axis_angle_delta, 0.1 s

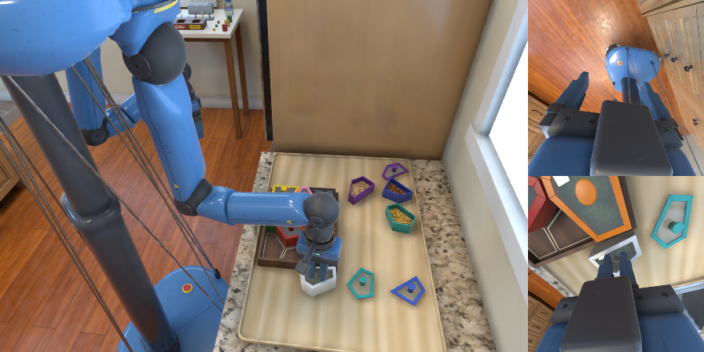R 242 -491 59, 1 -1 -100, 55 -84 1, 16. L 299 218 86, 0 0 -100, 0 -100 0, 94. Base. Camera -165 -874 882, 42 61 -67, 79 -61 -5

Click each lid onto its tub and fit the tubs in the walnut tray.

right position: 0.0 0.0 0.6; rotation: 0.87 0.49 -0.05 0.6; gripper: 0.0
left position: 0.2 -0.3 0.1; rotation: 0.91 0.41 0.00 0.2
base: 0.0 0.0 0.0
